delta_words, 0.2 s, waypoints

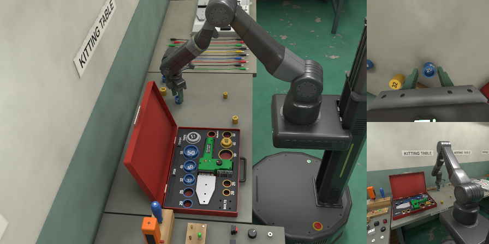R -131 1156 1277, 0 100 0, 53 0 -84, 50. Base. Camera 1191, -7 72 69, 100 9 0

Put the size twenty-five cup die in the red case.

R right 0 tipaway 0 close 25 B500500500
